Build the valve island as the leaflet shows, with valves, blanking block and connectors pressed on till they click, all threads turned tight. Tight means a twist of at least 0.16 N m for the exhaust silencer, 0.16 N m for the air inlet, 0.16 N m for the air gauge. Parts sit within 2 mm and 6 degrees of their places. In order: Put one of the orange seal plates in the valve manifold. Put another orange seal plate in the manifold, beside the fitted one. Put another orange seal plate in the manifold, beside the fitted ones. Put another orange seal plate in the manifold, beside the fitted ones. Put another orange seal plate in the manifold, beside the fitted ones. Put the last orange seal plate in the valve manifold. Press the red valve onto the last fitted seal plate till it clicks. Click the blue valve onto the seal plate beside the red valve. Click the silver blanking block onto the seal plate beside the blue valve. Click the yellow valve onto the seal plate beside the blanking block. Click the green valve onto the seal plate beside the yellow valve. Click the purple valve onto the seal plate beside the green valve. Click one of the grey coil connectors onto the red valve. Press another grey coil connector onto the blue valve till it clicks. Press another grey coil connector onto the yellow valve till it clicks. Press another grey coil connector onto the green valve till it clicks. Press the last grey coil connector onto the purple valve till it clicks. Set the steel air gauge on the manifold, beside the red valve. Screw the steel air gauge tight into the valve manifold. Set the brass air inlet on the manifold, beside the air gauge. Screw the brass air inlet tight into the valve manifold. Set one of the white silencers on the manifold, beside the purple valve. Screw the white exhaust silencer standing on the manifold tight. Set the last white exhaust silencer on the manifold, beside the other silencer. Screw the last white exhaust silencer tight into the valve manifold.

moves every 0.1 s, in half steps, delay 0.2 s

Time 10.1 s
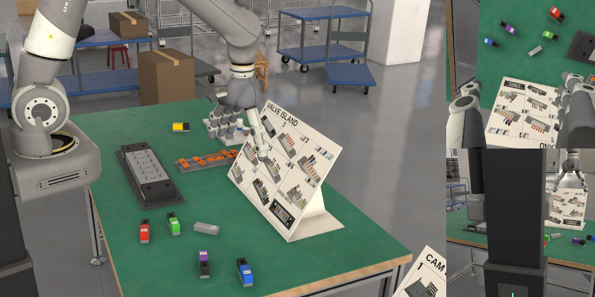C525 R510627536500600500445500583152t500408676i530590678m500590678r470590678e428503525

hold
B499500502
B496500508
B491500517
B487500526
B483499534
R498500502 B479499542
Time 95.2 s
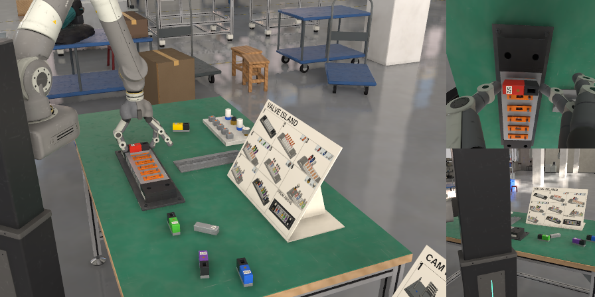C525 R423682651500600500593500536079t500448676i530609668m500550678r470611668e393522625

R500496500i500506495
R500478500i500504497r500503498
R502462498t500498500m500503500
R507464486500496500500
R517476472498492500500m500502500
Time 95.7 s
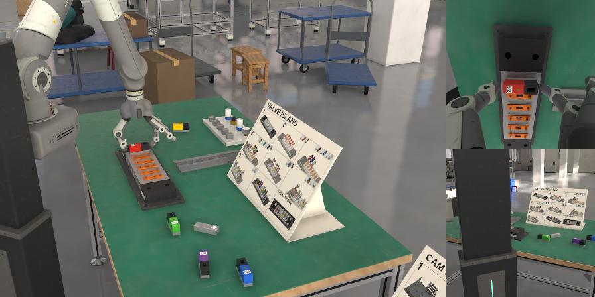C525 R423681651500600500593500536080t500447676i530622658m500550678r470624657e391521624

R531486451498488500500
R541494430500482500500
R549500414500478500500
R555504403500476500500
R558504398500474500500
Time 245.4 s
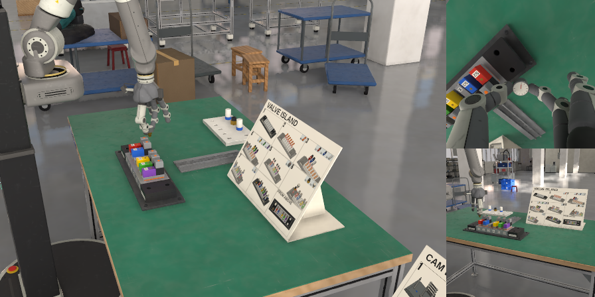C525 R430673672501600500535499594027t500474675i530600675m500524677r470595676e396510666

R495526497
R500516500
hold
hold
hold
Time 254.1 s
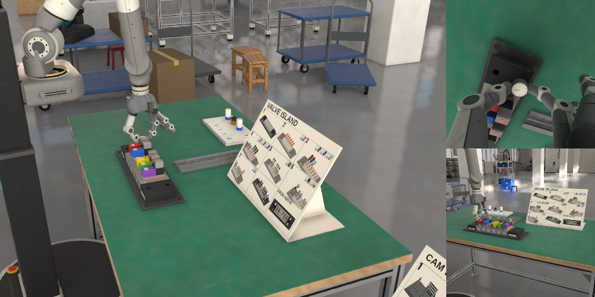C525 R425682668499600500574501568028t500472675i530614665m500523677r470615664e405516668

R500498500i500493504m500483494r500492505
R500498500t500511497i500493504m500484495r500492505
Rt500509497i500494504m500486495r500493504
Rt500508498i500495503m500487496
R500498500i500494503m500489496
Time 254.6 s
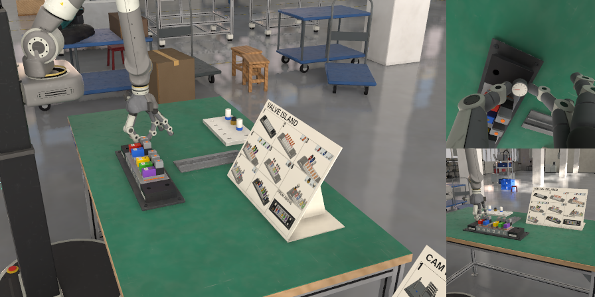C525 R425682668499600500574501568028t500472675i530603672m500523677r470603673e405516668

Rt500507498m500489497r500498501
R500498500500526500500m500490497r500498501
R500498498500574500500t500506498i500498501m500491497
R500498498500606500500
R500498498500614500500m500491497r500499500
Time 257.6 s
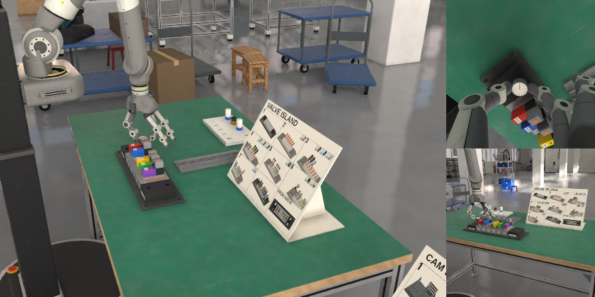C525 R425682667500600500591500458028t500472675i530606671m500523677r470606671e405516674

R500500502500432500500t500497500m500502500
R500500502500402500500t500497500m500503500r500502499
R500500500500394500500
R500500500500394500500i500502499m500503500r500502499
R500500500500396500500i500508494m500503500r500508495
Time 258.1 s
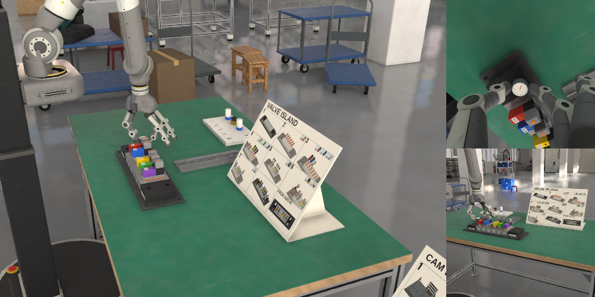C525 R425682667500600500597500475033t500469676i530610668m500526678r470609668e405516672

R500500502500396500500t500502500i500510492m500501500r500511492
R498500502500396500500i500510492r500510492
R498500500500420500500t500501500i500508493r500507494
R500500500500464500500t500507498i500502498m500489497r500502499
R502500500500518502500t500515495i500494505m500476492r500494505
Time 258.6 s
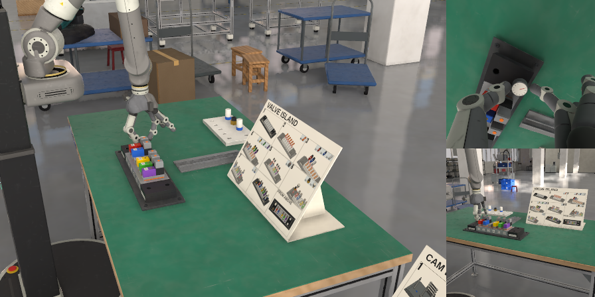C525 R425682668500600500563500577037t500469676i530620661m500529678r470620661e405516667

R500500500500570502500t500524491i500492506m500466485
R500500498500598500500t500519493i500492506m500475490r500491507
R500498498498606500500t500518494i500492506m500476491r500495504
R500498500498606500500t500516495i500492505m500478492r500497502
R500500500500606500500t500515495i500492505m500479492r500498501
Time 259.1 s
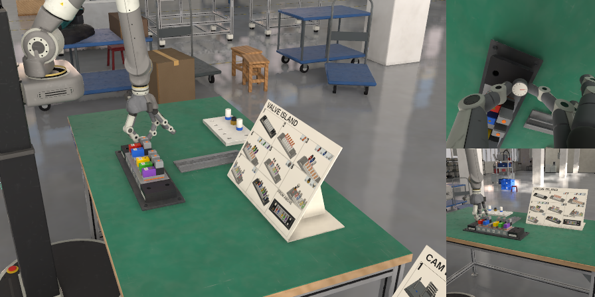C525 R425682667499600500583500556027t500472675i530615664m500523676r470613667e405516668

R500498498500604500500t500514496i500492505m500481494
R500498498500604500500i500492505m500482494r500497502
R500500500500580500500t500507498i500498501m500491497r500499501
R500500500500536500500t500500499i500504497m500499500r500501500
R500500500500482500500t500499500m500501500
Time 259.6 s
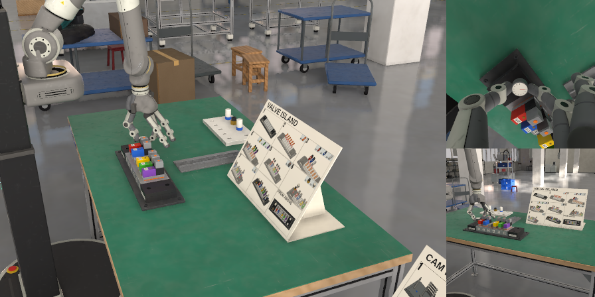C525 R425682667499600500591501458028t500472675i530604672m500523677r470608670e405517673

R500500500500430500500t500497500m500502500
R500500502500402500500
R500500502500394500500r500502498
R500500502500394500500t500500499
R500500500500394500500t500501500r500504498
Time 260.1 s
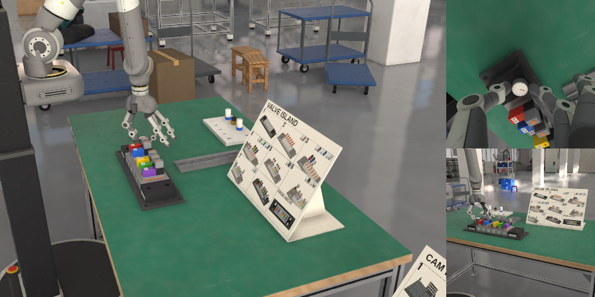C525 R425682667499600500599501486033t500469675i530608669m500526677r470607671e405516671

R500500500500396500500i500517488m500503501r500522483
R498500500500396500500t500500501r500520484
R498500500500420500500m500502501r500513489
R500500500500464500500t500505499i500502498m500491498r500502498
Rt500514495i500494505m500477492r500494505
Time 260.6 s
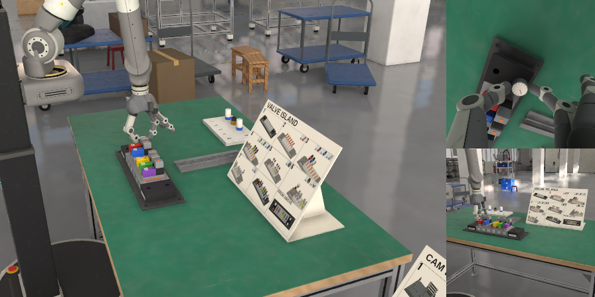C525 R425682668500600500571500571034t500469675i530617663m500527677r470617664e405516667

Rt500503500i500501499m500499500r500501499
Rt500505499i500501500m500494499r500500501
R500498500t500511497i500495504m500484495r500495504
Rt500516495m500477491
R500500500500526500500t500514496i500492506m500480493r500491507
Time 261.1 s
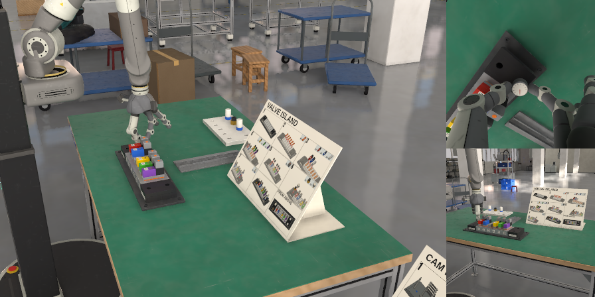C525 R425682668500600500550500587030t500471675i530622659m500524677r470622659e405516666

R500500498500568500500t500513496i500492506m500483494r500495503
R500500498500596500500t500511497i500492505m500485495r500498501
R500500500500604500500t500509497i500492505m500487496r500499500
R500500500500606500500t500508498i500492505m500488497
R500500498500606500500i500492505m500490497
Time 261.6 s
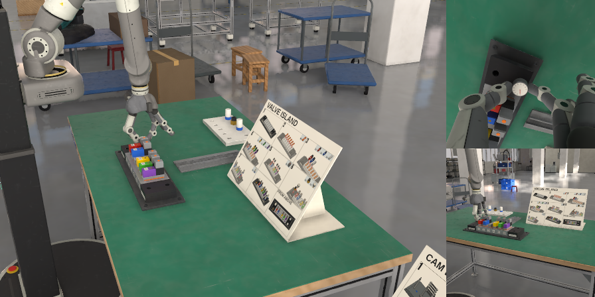C525 R425682667500600500582500557028t500472675i530611668m500523677r470606671e405516668

R500500498500604500500t500507498i500492505r500505497e499502525
R500500500500604500500i500493503m500491497
R500500500500580500500t500503499i500499500m500495499r500503498
R500500500500536500500t500501500i500505497m500499500r500497502
R500500500500482500500t500498500i500506497m500501500
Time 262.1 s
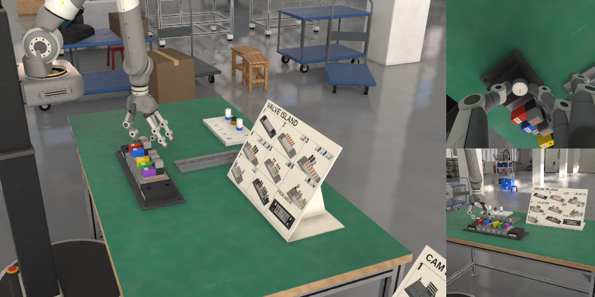C525 R425682667500600500591500459028t500472676i530599675m500523677r470605672e405517674

R500500502500430500500t500497500m500503500
R500500500500400500500t500496500m500503500
R500500500500392500500i500502499m500503500r500501499
R500500502500392500500t500499500i500510494m500503500r500510493
R500500502500394500500i500515490
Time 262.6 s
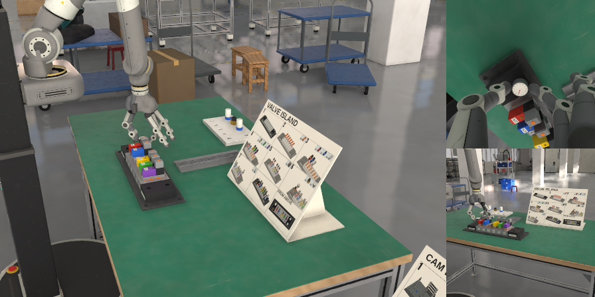C525 R425682667500600500599500486035t500469676i530604672m500527678r470603674e405516672

R500500500500396502500t500502499i500517487m500497499r500520485
R498500500500394502500t500505499i500508494m500492498r500511492
R500500500500420500500t500505500i500507494m500496500r500511491
R500500500500464500500m500499501
R500500500500518500500t500503499i500502499m500494499r500502498
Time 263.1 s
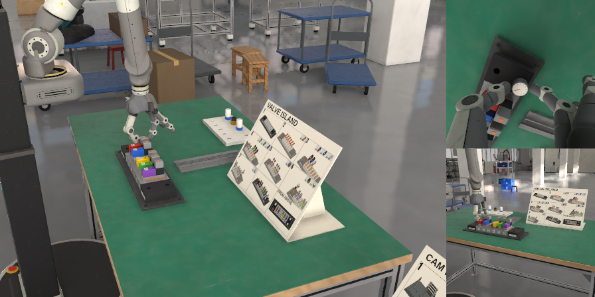C525 R425682667499600500570501572036t500468675i530620661m500528677r470618663e405516667

R500500500500570500500t500511496i500494505m500480493r500497502
R500500500500600500500t500517494i500493506m500473489r500492506
R500500500500608500500t500514495i500492506m500478491r500492506
R500498498500608500500t500514496i500492506m500479493r500492506
R500498498500606500500t500512497i500492506m500482494r500492505
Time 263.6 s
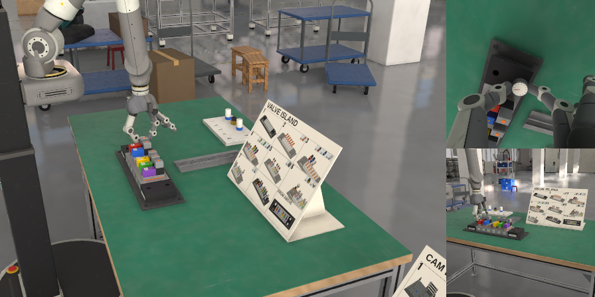C525 R425682667499600500582501558028t500472675i530619662m500523677r470620661e405516668

R500500500500604500500t500511497i500492505m500483494r500492505
R500500500500606500500t500510497i500492505m500485495r500492505
R500500500500582500500t500505499i500498501m500492498r500498501
R500500500500536500500t500501500i500505497m500499500r500504497
R500500500500482500500t500499500m500501500
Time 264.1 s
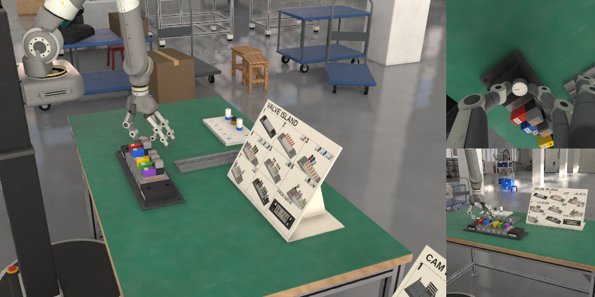C525 R425682667500600501591501458028t500472675i530607670m500523677r470608669e405517672

R500500502500430500500t500497500m500502500
R500500502500400500500t500497500m500503500r500502499
R500500500500392500500
R500500500500392500500
R500500500500392500500i500506496m500503500r500505497
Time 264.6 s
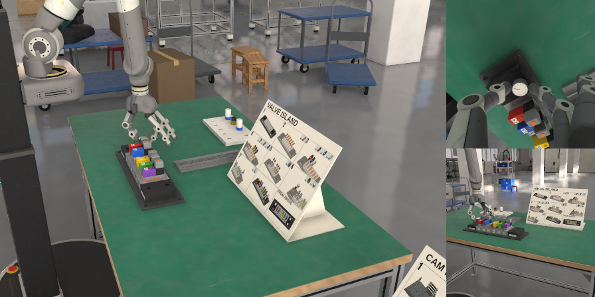C525 R425682667499600501599501486034t500469676i530612667m500526678r470612666e405517671

R500500500500394500500t500502500i500509493m500501500r500508495
R498500500500394500500i500509493r500509494
R498500502500420500500t500501500i500507494m500499500r500507494
R500500500500464500500t500506498i500504496m500489497r500502498
R500500500500518500500t500503500i500504497m500497500r500503497
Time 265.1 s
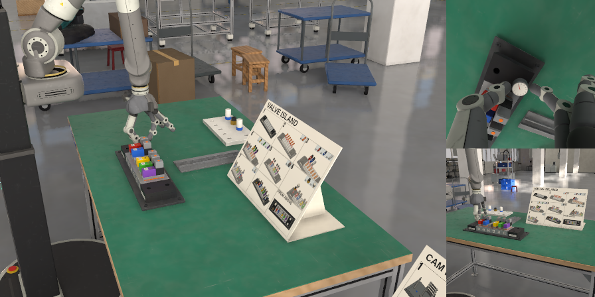C525 R425682668500600500561500579036t500469676i530619662m500529678r470621661e405516667

R500500500500570500500t500507498i500501499m500491497r500502498
R502500500500600500500t500513496i500493505m500481493r500499501
R502500500500608500500t500517494m500475490r500495504
R500498498500608500500t500516495i500492506m500478492r500493506
R500498498500608500500i500492506r500492506
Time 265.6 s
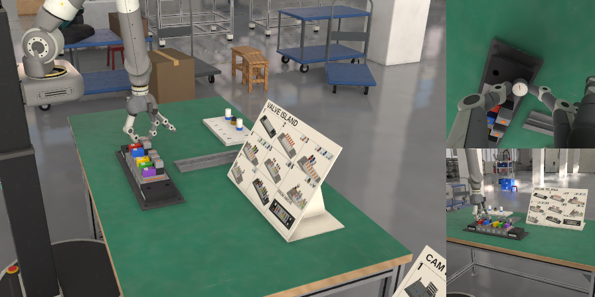C525 R425683668500600500581500558029t500472675i530622659m500524677r470620661e406517668

R500498498500606500500t500515496i500492505m500480493r500493505e498500527
R500498498500606500500t500513496i500492505m500482493
R500500500500582500500t500507498i500499501m500490497r500501499
R500500500500538500500t500500499i500505497m500499500r500505496
R502498500500482500500t500498500m500501500r500506496
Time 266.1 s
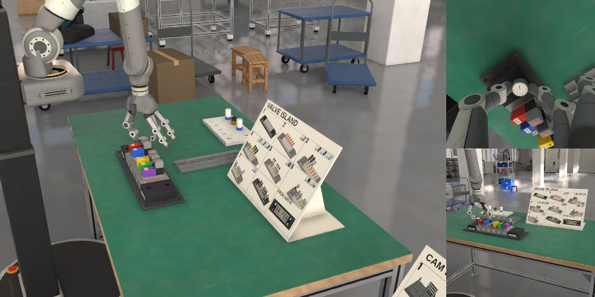C525 R425683667500600501595501469028t500472675i530610668m500523677r470608670e405517673

R500500500500428500500t500498500m500502500
R500500500500400500500t500498500m500502500
R500500500500392500500
R500500502500392500500
R500500502500392500500i500502499m500502500r500502498
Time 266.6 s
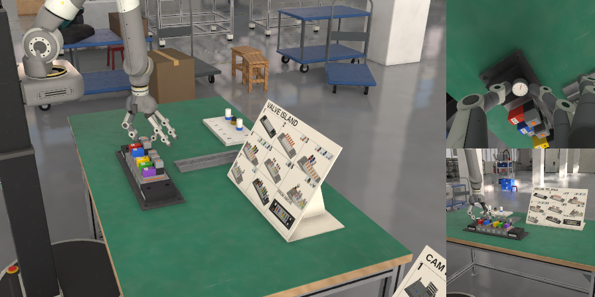C525 R425682667499600500599501487033t500470675i530613666m500526677r470612668e405517672

R500500500500392500500t500501500i500506495m500501500r500507495
R498500500500394500500i500508494r500510492
R498500500500420500500t500500501i500509493r500513489
R498500500500464500500t500506499i500503498m500491498r500508493
R500500500t500502500i500503498m500498500r500505495
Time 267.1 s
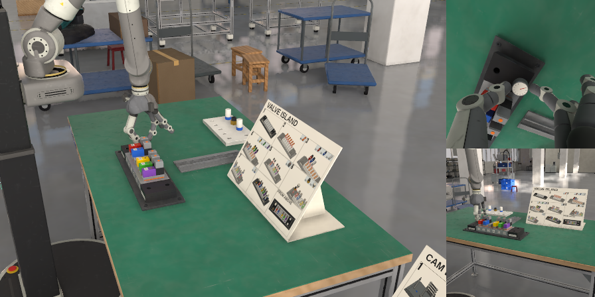C525 R425683667500600500560500580035t500469675i530618662m500527677r470615665e406517667

Rt500506498i500499500m500492498r500503497
Rt500512496i500496503m500482494r500499500
R500500500500500500500t500517494i500492506m500475490r500496503
Rt500516495i500493505m500477491r500494505
R500498500500526500500i500496503m500479492r500495503
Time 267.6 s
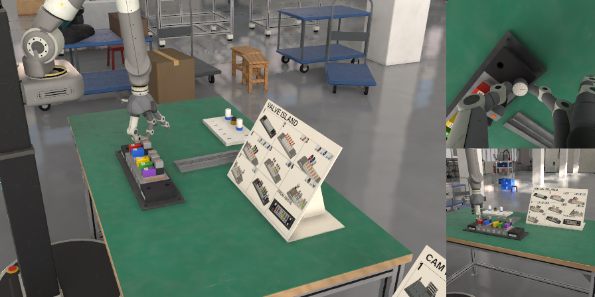C525 R424683668500600500547500588030t500471675i530621660m500524677r470619662e406517667

R500498500500570500500t500514496i500498501m500480493r500497502
R502498500500598500500t500513496m500482493r500497502
R502498500500608500500t500512496i500501499m500483494r500494504
R500498500500608500500t500512497m500484495r500495503
R500498500500608500500t500511497i500504497
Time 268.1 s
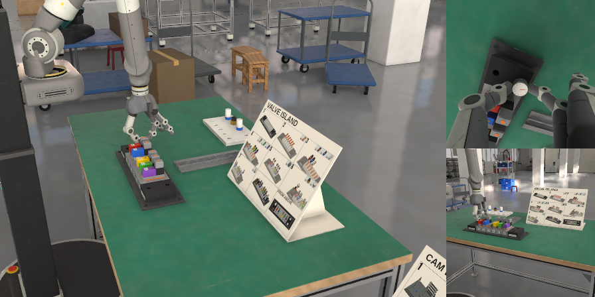C525 R425683667500600500581500559028t500472675i530605672m500523677r470610669e406517668

R500500498500606500500m500485495r500498501
R500500498500606500500t500510497m500486495r500497501
R500500500500582500500t500505499i500503498m500493498r500499501
R500500500500538500500t500501500i500501499m500499500r500501499
R500500500500480500500t500499500m500501500r500502499
